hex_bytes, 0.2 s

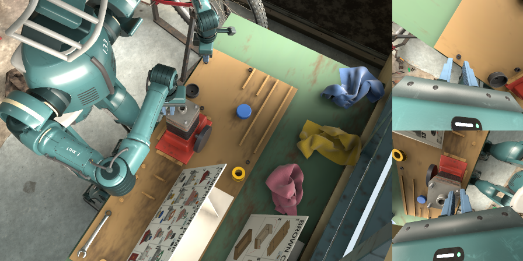R -96 1458 712, 0 100 0, -100 0 0, 14. L 24 1631 1018, -1 100 1, -8 1 -100, 25. Base. Camera 1696, -1 91 40, 100 1 0

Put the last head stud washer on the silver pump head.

8007FD82B800800800FFF800800800800800800C65800800800
